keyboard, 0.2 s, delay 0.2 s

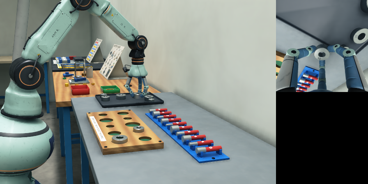R 0 330 1526, 1 100 0, 96 -1 28, 36, tips 0 -26 145, 22 12 145, -22 14 145. Base. Camera 380, 0 20 98, 100 0 0

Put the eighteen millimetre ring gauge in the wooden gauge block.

> d2 s46 x15 middle -1 -1 0
